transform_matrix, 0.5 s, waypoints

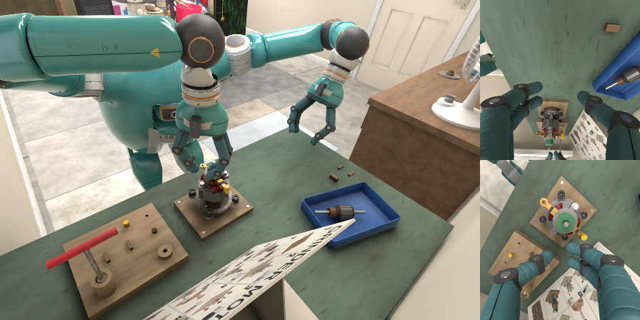R 498 -91 169, 1 0 -100, 67 74 1, 18, tips 0 -19 145, 12 17 147, -12 16 146. L 467 222 131, 5 -42 -91, 99 12 0, 49, tips 0 34 146, 12 -33 147, -12 -33 147. Base. Camera 854 -263 526, -62 45 -65, 54 84 7
right matrix: -0.739 0.674 0.013 0.498 0.674 0.739 -0.004 -0.091 -0.012 0.006 -1.000 0.169; gripper: 0.018; thumb: 0.000 -0.019 0.145; index: 0.012 0.017 0.147; middle: -0.012 0.016 0.146
left matrix: -0.103 0.993 0.052 0.467 0.900 0.116 -0.420 0.222 -0.423 0.003 -0.906 0.131; gripper: 0.049; thumb: 0.000 0.034 0.146; index: 0.012 -0.033 0.147; middle: -0.012 -0.033 0.147
base: 0.000 0.000 0.000

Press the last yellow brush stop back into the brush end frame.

right matrix: 0.228 0.974 0.007 0.468 0.974 -0.228 -0.012 -0.163 -0.010 0.010 -1.000 0.132; middle: -0.012 0.017 0.146
left matrix: -0.104 0.993 0.052 0.467 0.901 0.116 -0.419 0.222 -0.422 0.004 -0.906 0.131; gripper: 0.050
